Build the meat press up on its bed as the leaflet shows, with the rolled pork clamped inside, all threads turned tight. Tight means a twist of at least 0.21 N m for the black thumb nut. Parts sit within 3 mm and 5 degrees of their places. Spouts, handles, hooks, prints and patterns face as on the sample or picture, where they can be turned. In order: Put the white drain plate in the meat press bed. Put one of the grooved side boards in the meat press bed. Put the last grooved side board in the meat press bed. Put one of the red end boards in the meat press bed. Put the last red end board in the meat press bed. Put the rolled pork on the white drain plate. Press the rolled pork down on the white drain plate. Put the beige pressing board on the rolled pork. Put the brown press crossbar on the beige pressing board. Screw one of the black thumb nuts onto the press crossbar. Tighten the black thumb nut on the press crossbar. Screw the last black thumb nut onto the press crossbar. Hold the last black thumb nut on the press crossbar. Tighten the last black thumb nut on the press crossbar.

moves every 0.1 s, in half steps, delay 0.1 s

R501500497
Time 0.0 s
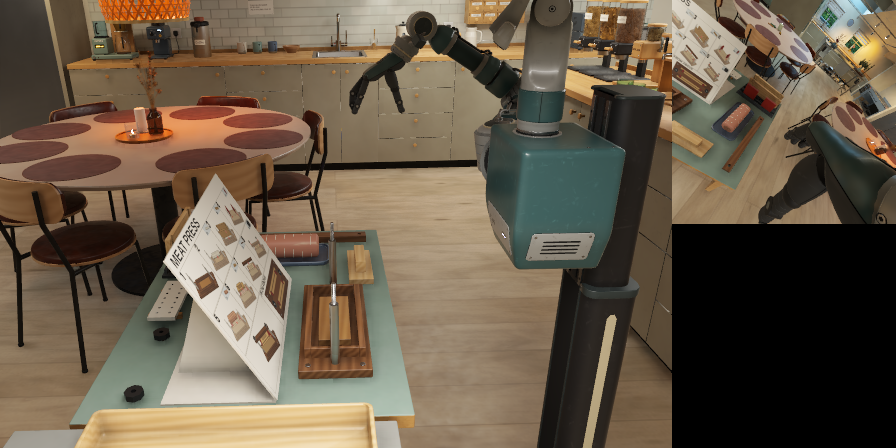C522 R523567614500600500400500498096t515488623i521606624m504606625r487607622l472604602e616563613

hold
Ri501500500r500489501l500498501
Ri502500500m501500500r500458494l502476507
Rm502500500r502436467l506446496
Rm502500500r503448447l507438468
Ri501500500r502476454l504461454
Rr501496475l502487462
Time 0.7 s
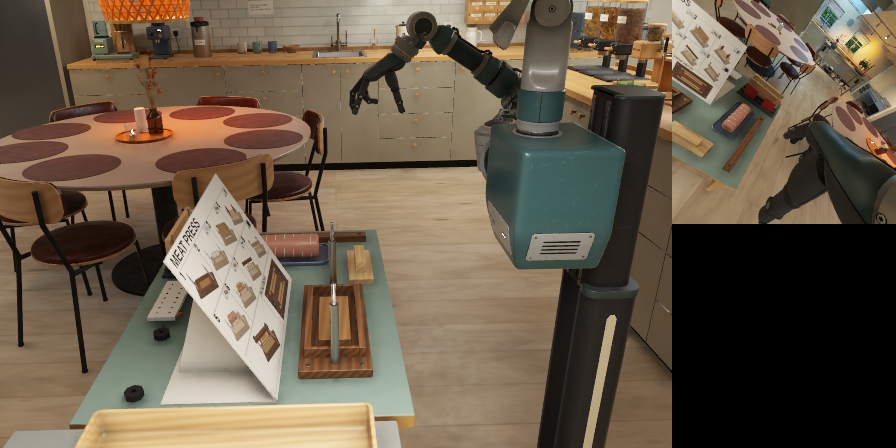C522 R523567614500600500400500498096t515488623i523606624m506606625r489544592l477552599e616563613

Rr500500493l500501484
Rl501500495
Rr500500498
Rl500500498
Re503492498
Rl500500499e510486496
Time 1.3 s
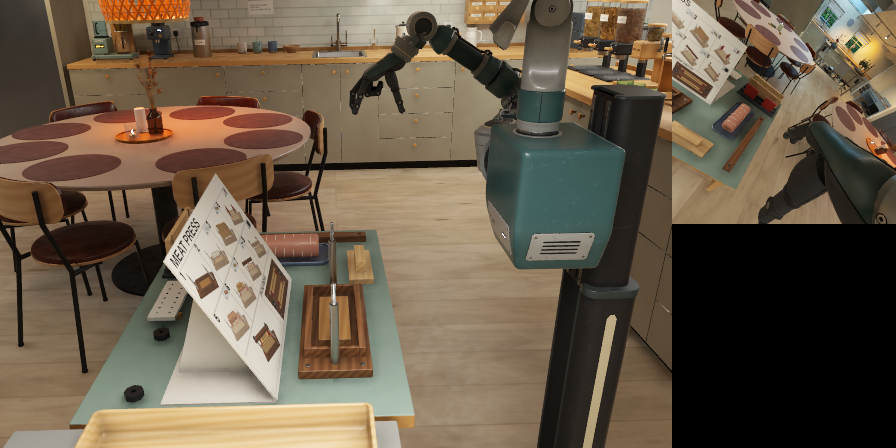C522 R523567614500600500400500498096t515488623i524605624m506606625r490540567l479539561e616563613

Re511484495
Re513482494
R499502498e513480494
Re515476493
Re515474493
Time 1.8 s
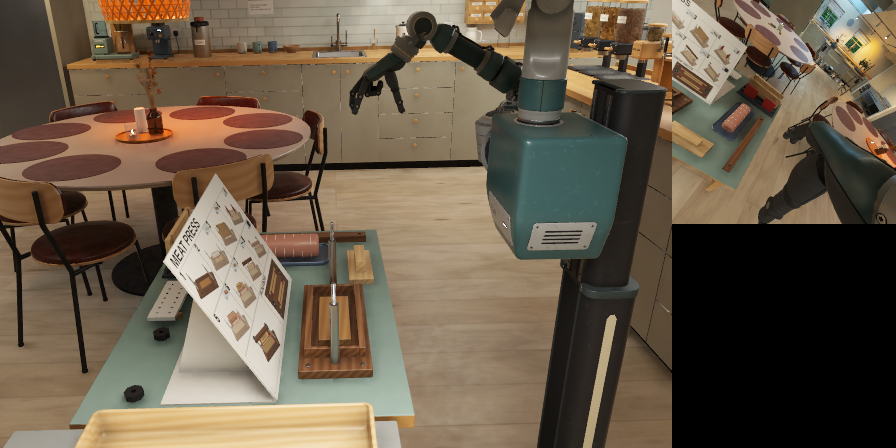C522 R523567614500600500400500498096t515488623i524605624m506606625r490540566l478539560e619558612

Re515472493
Re515470493
R501500497e516468492
Re516466492
Re515462493
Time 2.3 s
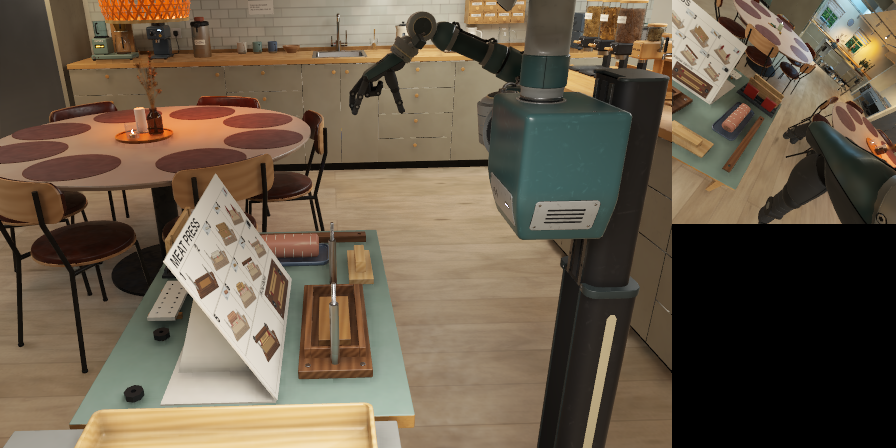C522 R523568614500600500400500498096t515488623i524605624m506606625r490540566l478539560e623550610

Re513460494
Re512460493
Re510466494
Re507472496
Re506472499
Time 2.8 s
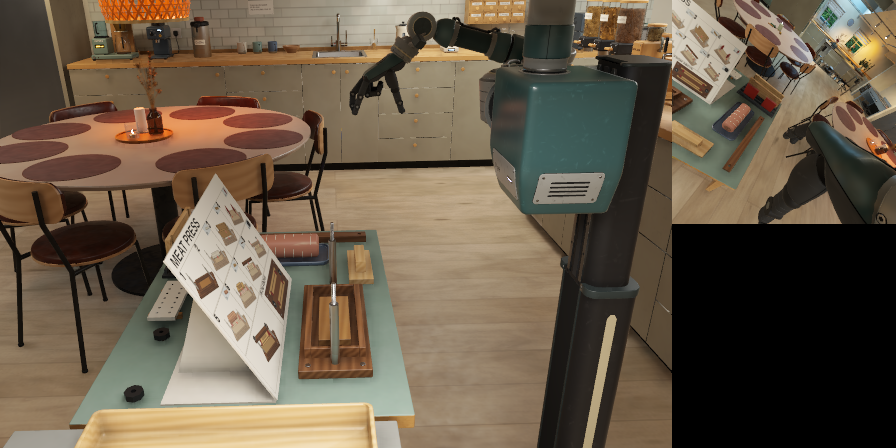C522 R523568614500600500400500498096t515488623i524605624m506606625r490540566l478539560e626540608

Re505466497
Re507462496
Re505466497
Re503466498
Re503464498
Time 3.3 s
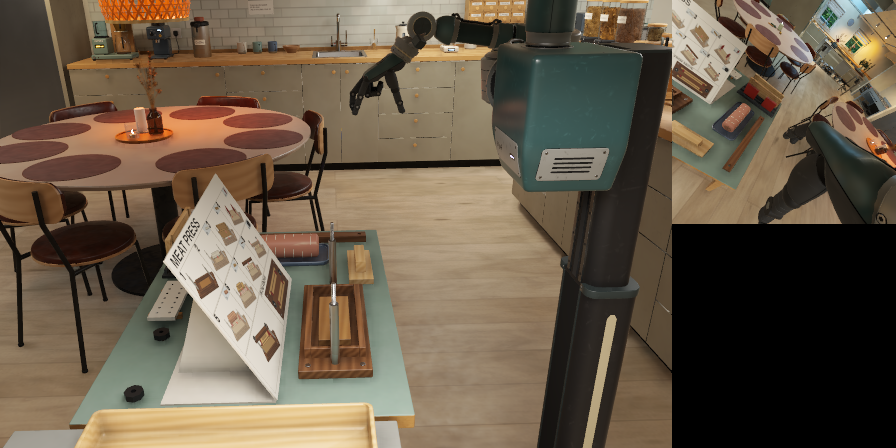C522 R523568614500600500400500497096t515488623i524605624m506606625r490540566l478539560e628531607

Re502468499
R501498497e502472499
Re502476499
Re500484500
Re498490501
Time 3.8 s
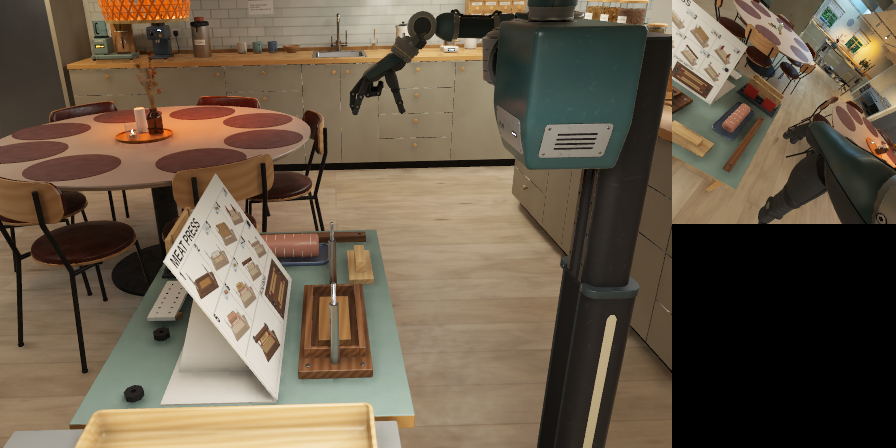C522 R523568614500600500400500498096t515488623i524605624m506606625r490540566l478539560e629522607

hold
hold
hold
hold
B500499502
B500497507
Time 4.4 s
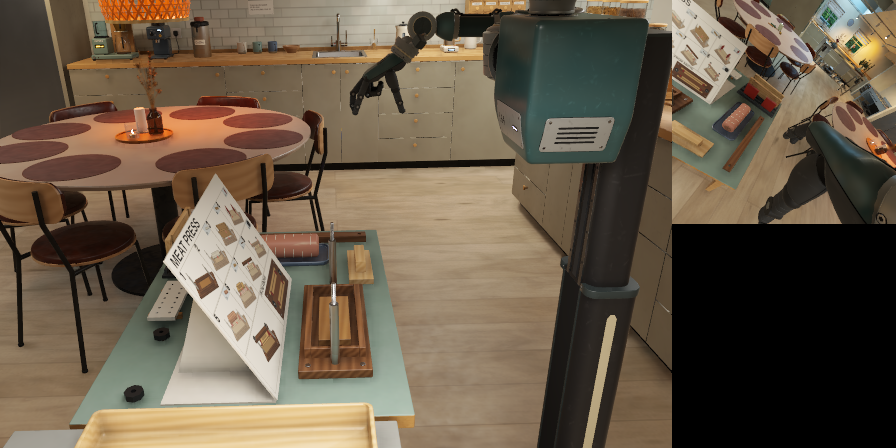C522 R523568614500600500400500498096t515488623i524605624m506606625r490540566l478539560e629521607

B501494516
B501490526
B502487535
B502484543
B503481550
